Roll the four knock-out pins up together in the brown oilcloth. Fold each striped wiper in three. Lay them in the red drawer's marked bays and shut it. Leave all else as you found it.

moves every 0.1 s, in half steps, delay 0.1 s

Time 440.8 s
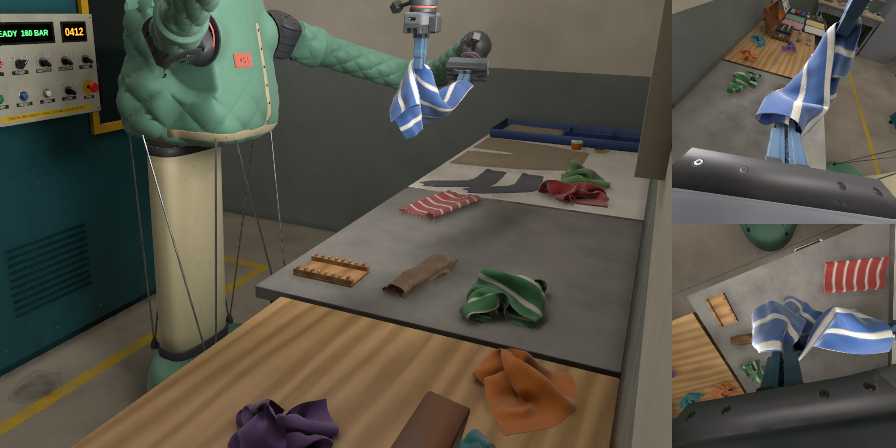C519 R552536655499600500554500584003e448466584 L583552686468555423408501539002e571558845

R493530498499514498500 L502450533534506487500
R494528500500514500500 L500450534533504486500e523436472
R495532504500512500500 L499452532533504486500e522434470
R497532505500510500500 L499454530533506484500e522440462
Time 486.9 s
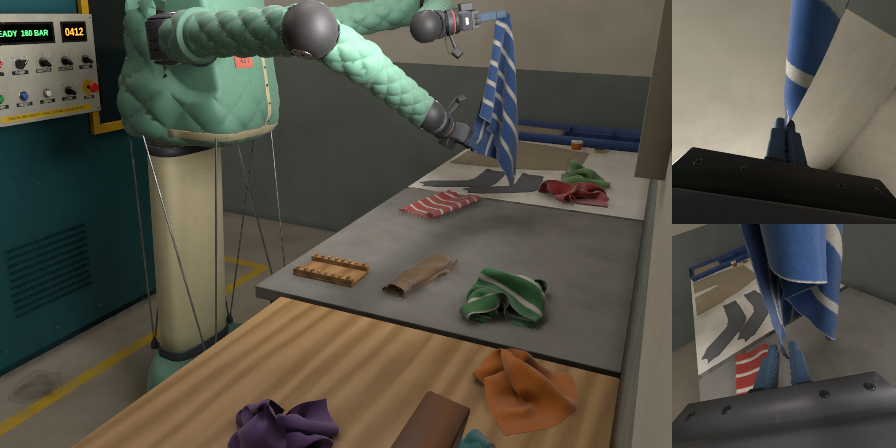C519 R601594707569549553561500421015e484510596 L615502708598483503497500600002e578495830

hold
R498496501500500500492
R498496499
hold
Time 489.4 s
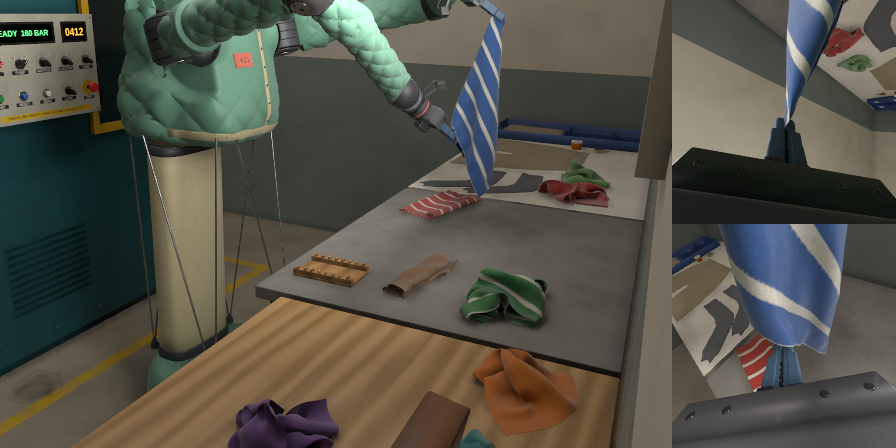C519 R584586706573561530538500408002e482486601 L612505701579561503496501600002e580493822

R464488492497514509500 L488506483490478528500e502478460
R460490493497514509500 L488506481489474524500e499470463
R460490493499512509500 L488508481487472525500e498470461
R461490495499514511500 L487510479487472525500e498472459
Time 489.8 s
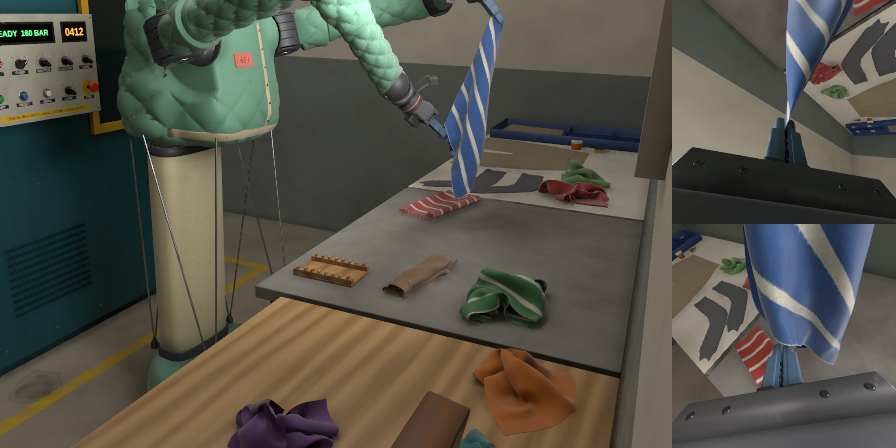C519 R577584705571566522529501404002e481478603 L610507698565576509480506598002e579486816

R462490493497514511500 L489512478489474524500e498476461
R463492495497514511500 L489512478489474524500e498476459
R461492495497512509500 L489510476487472525500e497476463
R460494493499512509500 L487510477487472525500e496476466
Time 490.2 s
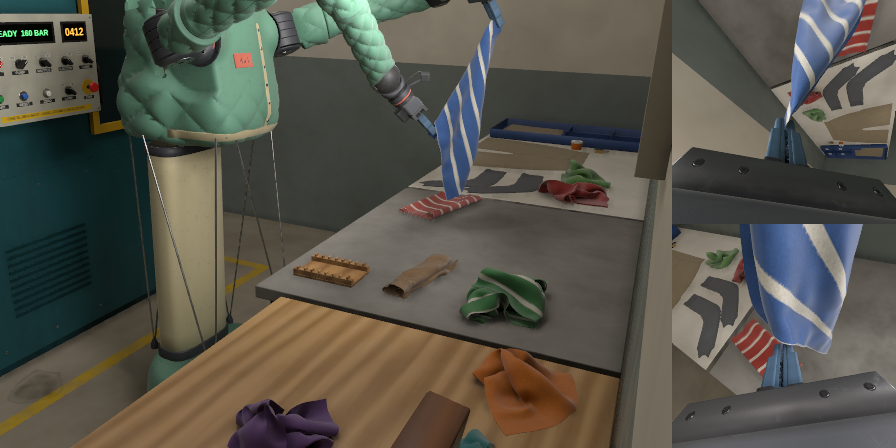C519 R571583703568571516521501402002e480473605 L609510694550586513462508592002e578481811

R460492491499514509500 L486512475489472524500e498484465
R460490491499514511500 L486510475489474524500e504502465
R460492493497512511500 L488510474487474525500e508518466
R463492495497512511500 L489510476487474525500
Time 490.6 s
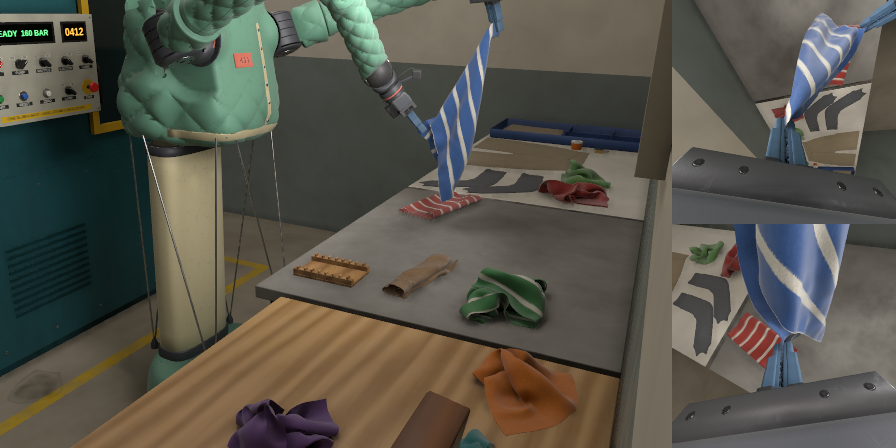C519 R563582702565576509512502401002e479467606 L607513689531594513443507582002e577477807

R465492494497514509500 L489510478488474522500
R475492495 L491506486494482514500
hold
hold
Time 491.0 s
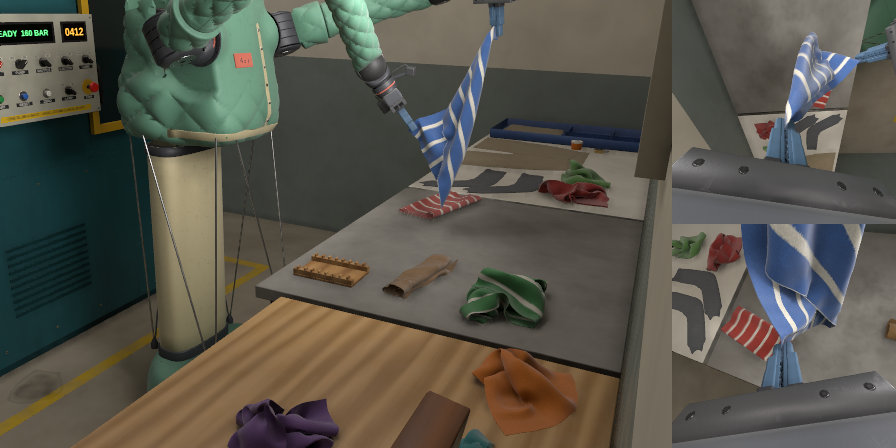C519 R557581701560580502504500400002e478462609 L606516685514598510429503571002e579480803

R496498499
hold
hold
R484494496499506504500 L493502490494490508500
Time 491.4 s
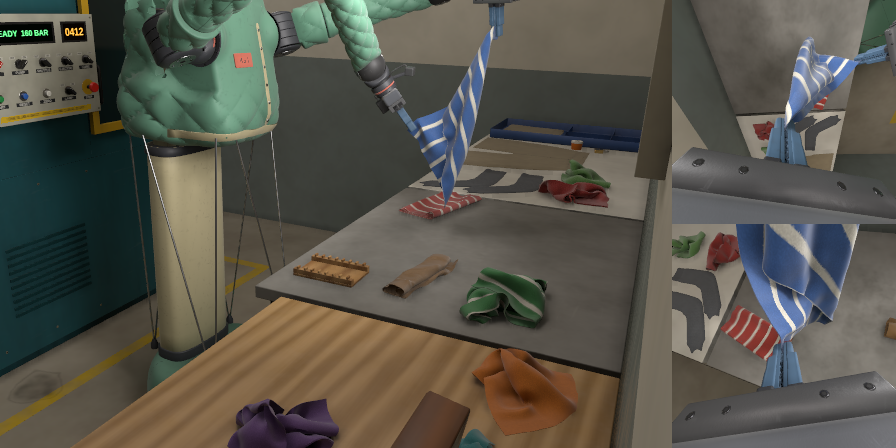C519 R556581701560580502504500400002e478463609 L605515685514598510430503571002e579480803

R469490493500512508500e496482507 L489510478490476516500
R462488491502512512500 L487518471493468512500
R459488490502512512500 L486522469500464506500
R459488488502512514500 L485524465502462501500
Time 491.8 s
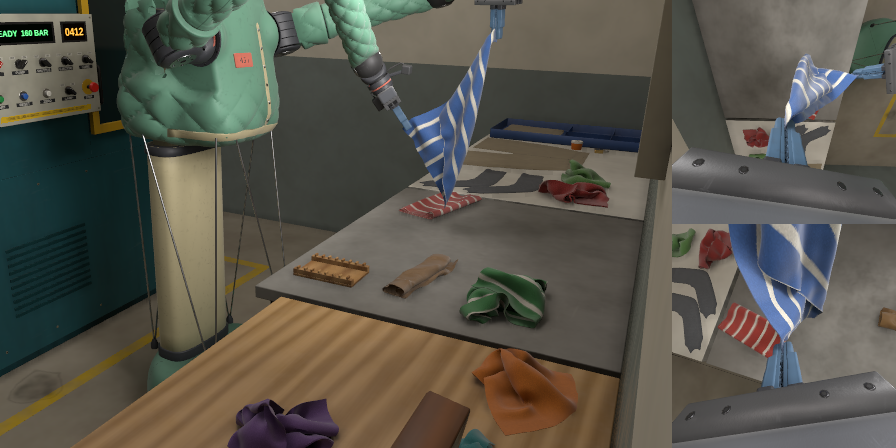C519 R551580700555583499497501400002e475458610 L604519681505600508419500558002e580483799

R458486486502512514500 L485524465502460499500e502508451
R460486487502512514500 L486526467501460498500
R461486489502512512500 L487524471502462499500
R459488490500512513500 L487526471502462499500
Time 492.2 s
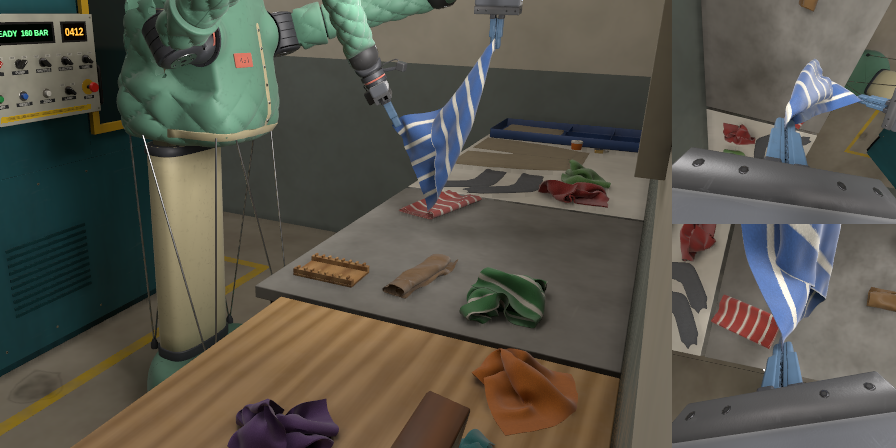C519 R544578697548588497490502401002e472454609 L602523675503599510407499537002e580483794

R461486489500512515500e486488496 L486526469502462499500
R460486487502512514500e484486495 L486526469502462499500
R460486487504512511500 L484524469502462499500
R460486487502512512500 L484524469502462499500
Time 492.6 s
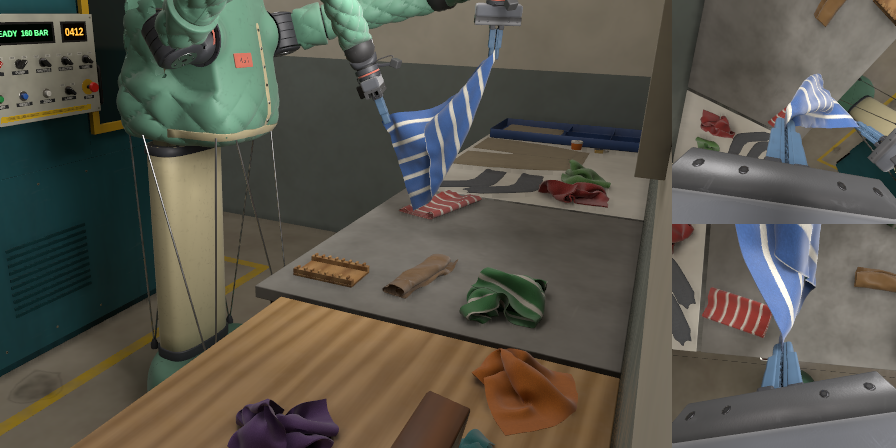C519 R536575695538592494480501402002e467449608 L600530668500599512400499507002e580486785

R460486487502512514500 L486526469502460499500e498514453
R460488487502512514500 L486526469500460500500
R462488486502510512500 L486524469502462499500
R464486484502510512500 L486528467504462501500
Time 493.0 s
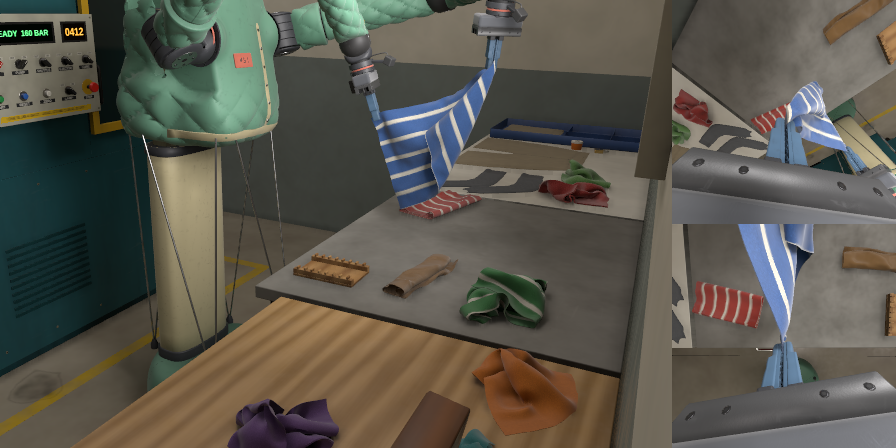C519 R528573692529595492472501404002e462447606 L597536661496599513402499478002e579487779

R467488481504510511500e479502479 L483532465506464505500
R468488478504510511500 L481536466508464506500
R468488476504508511500 L481538464511464509500
R470490476503506510500 L481540464511466509500e492534427
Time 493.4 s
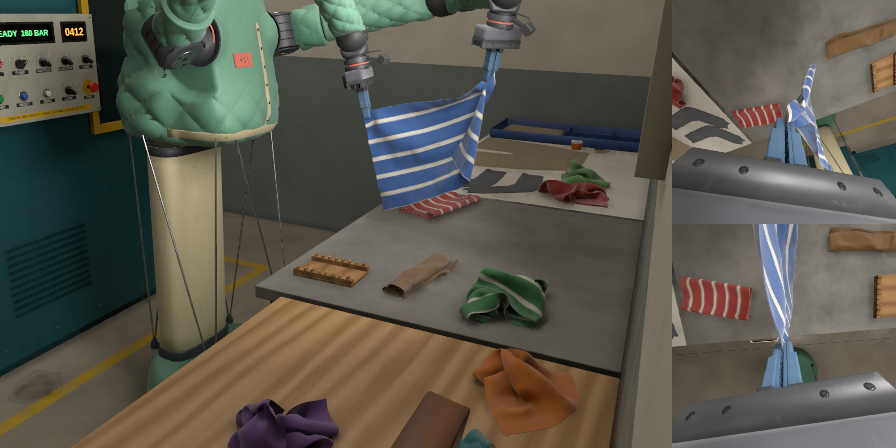C519 R522571688521598493466500406002e456446602 L595544654489598517411498454002e579491769

R471490473505506509500 L482540464511466509500e490532432
R471490473505508509500 L482540464512464511500e489538430
R471490473503508510500 L481538464512464511500e488542435
R471490475504508511500 L481538464511466509500e488546433
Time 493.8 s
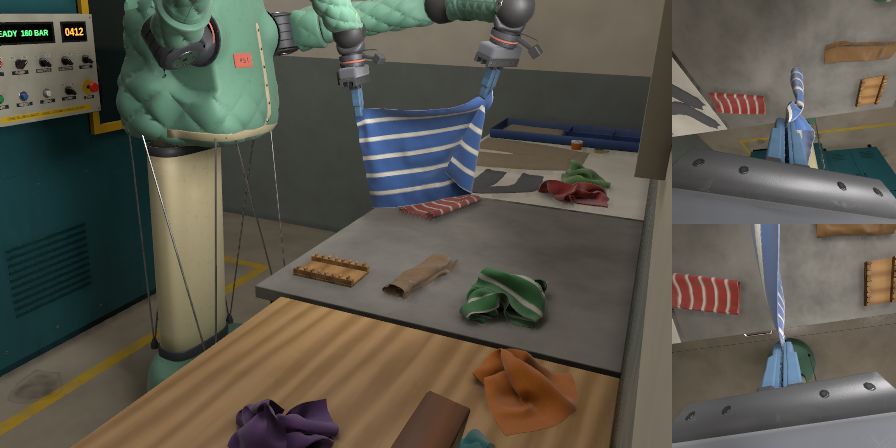C519 R517569683515599495462501408002e450447597 L592552647479595521424497435002e578495761

R474488477504508511500 L483538465509466510500e487544437
R473488475503506510500 L482542464510464512500
R474490477503506510500 L483536465511466509500
R478492484502506508500 L485528473509474508500
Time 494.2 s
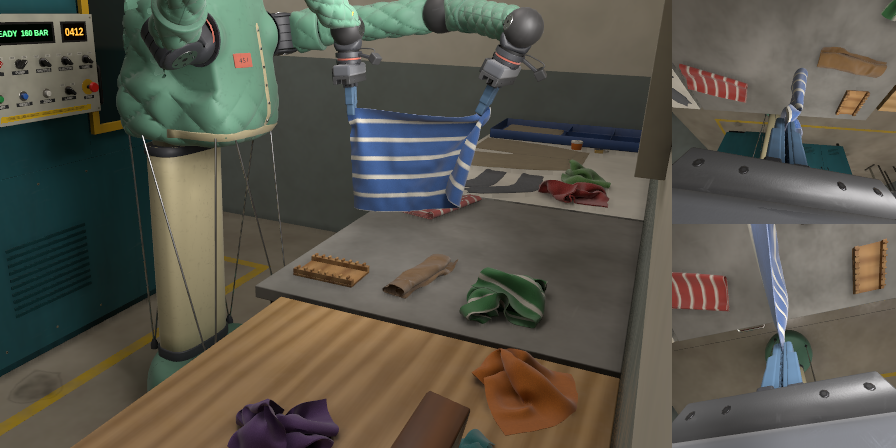C519 R510567676507600497457500410002e441449591 L588561638464591521445498416002e575504749

R484494490502504506500 L491518484506482505500
L494508495
R497496503 L499500502500496500500
hold
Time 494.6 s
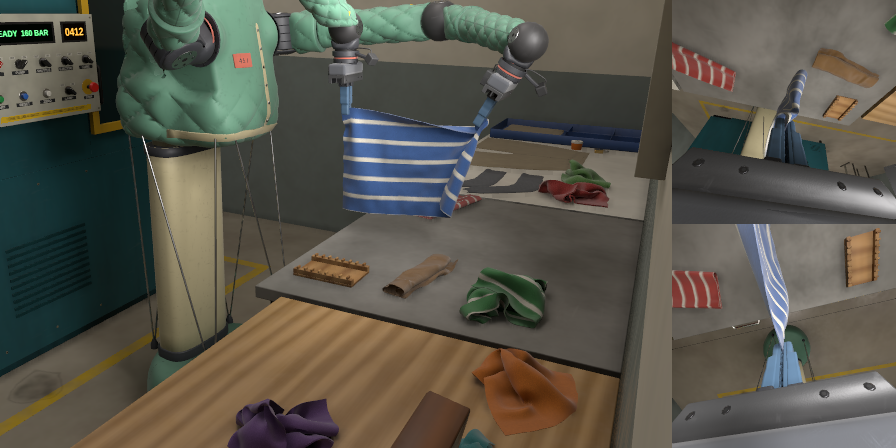C519 R508567674503600499455500411002e439449589 L586565634460589521454500411002e574506746

hold
hold
hold
R501498504 L499498504
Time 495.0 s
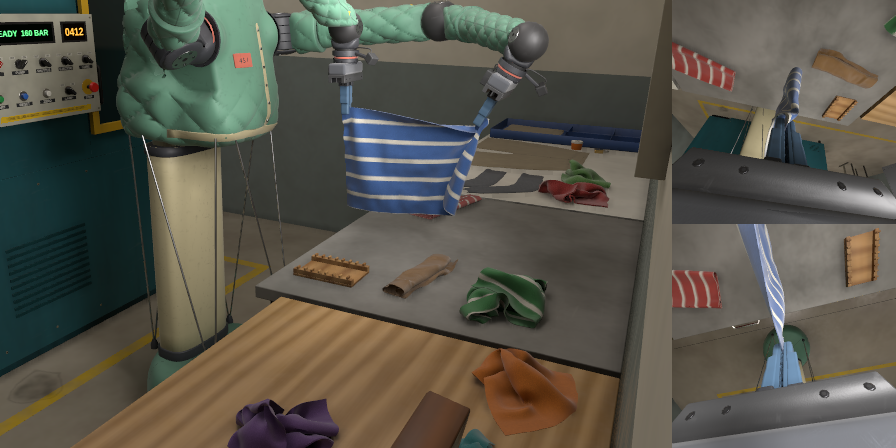C519 R508567674503600498455500411002e438449589 L586565634460589520455500411002e574506746

R502498506
hold
hold
hold
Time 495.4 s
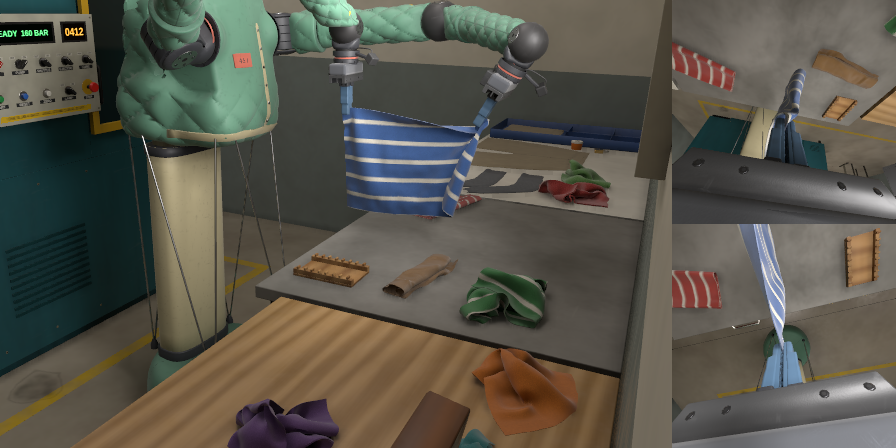C519 R508567674503600498455500411002e439449589 L586565635460589521455500411002e574506747

hold
hold
hold
hold
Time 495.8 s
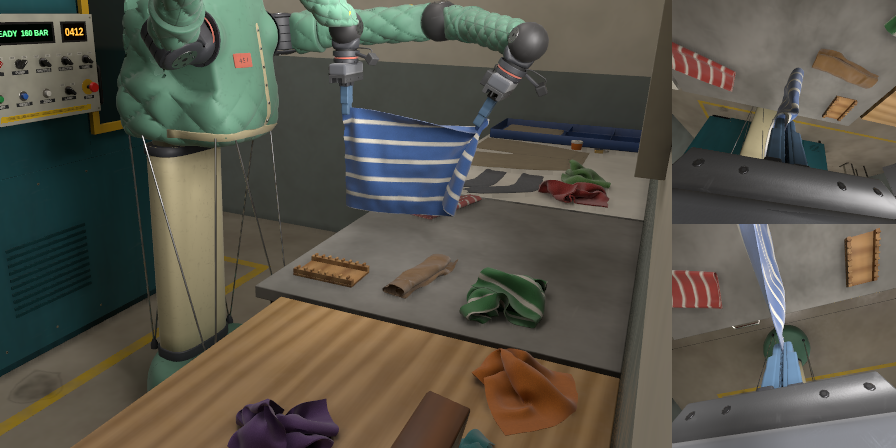C519 R508567674503600498455500411002e439449589 L586565635460589521455500411002e574506747

hold
hold
hold
hold
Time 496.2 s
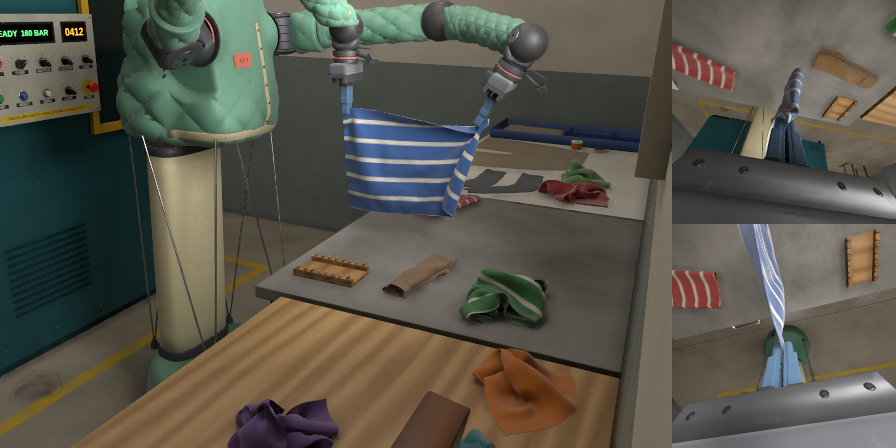C519 R508567674503600498455500411002e439449589 L586565635460589521455500411002e574506747

hold
hold
hold
hold
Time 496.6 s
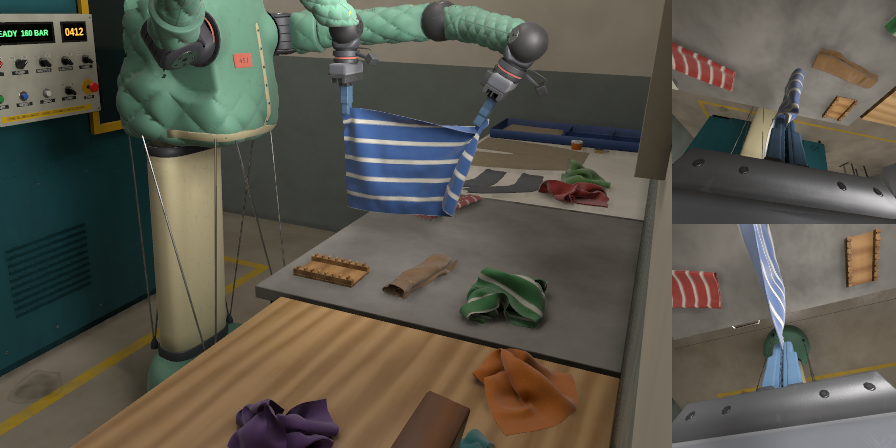C519 R508567674503600498455500411002e439449589 L586565635460589521455500411002e574506747

hold
hold
hold
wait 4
R490504495 L491504492
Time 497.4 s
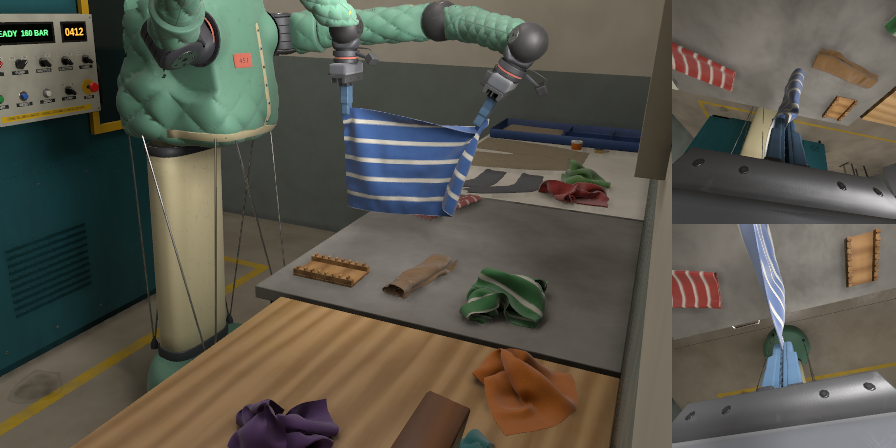C519 R508567674503600498455500411002e439449589 L586565635460589521455500411002e574506747

R478512482501502502500e486518481 L483514478
R465520467e472538463 L472522463
R460524458501500502500e461568441 L467526454
R456528453501500502500e453574437 L466530450
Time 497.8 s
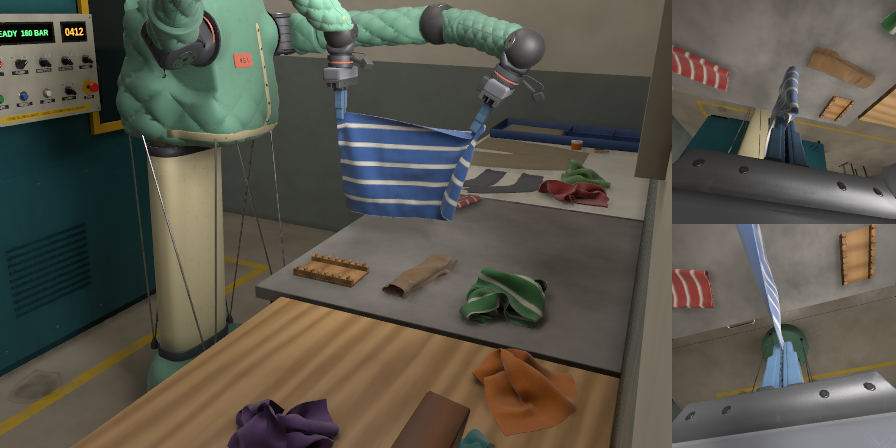C519 R503570669502600499455500411002e434452585 L583569629460589521455500411002e573508742

R454528453501500504500e451578442 L464534450
R460530464499500504500e464576450 L469534459498500501500
R468534478495500506500e488560468 L477534474494500502500
R489530504489500505500 L494532502490500503500
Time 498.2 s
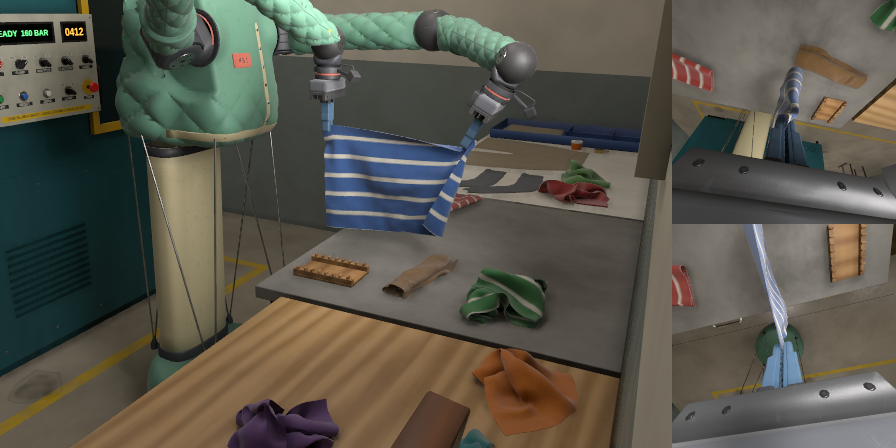C519 R495577660500600500455500411002e424466574 L576576619459589521455500411002e568513733

R508524527487500506500 L510526526489498505500
R517522541485500507500 L521520540489498505500e513528523
R517522541487500506500 L521522540489500505500e511524524
R513522536487500506500 L515522535489500504500
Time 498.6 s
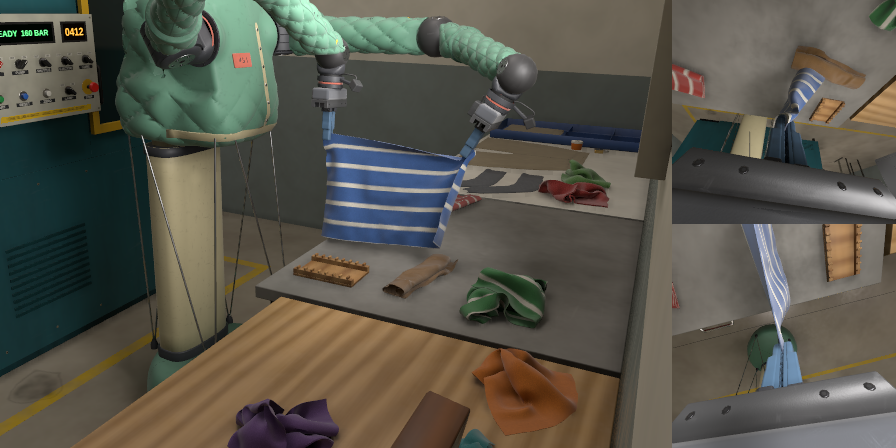C519 R497583665495599490455489411002e440466579 L578583624455588513455491411002e573517740

R512524532489500505500 L512522532489500504500
R513524534489502505500 L514522531489500504500
R515524535487502506500 L516524533489500505500
R516526537485500507500 L518526536489500505500
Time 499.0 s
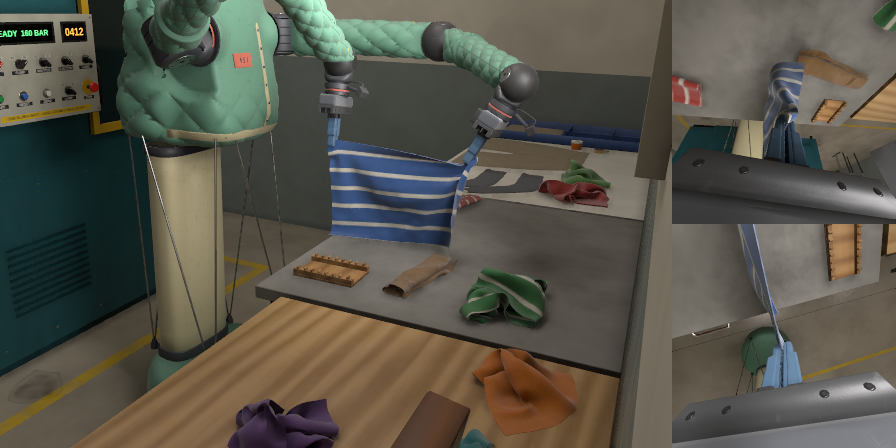C519 R499588670492598483455481413002e451467585 L581588629453588508455484412002e576521747

R516528539487500506500e581510552 L518526536489500505500
R517532541487500506500 L518530538489500505500
R516534539487500506500 L516534539489498505500e508536525
R516538539488500508500 L516538539489498504500
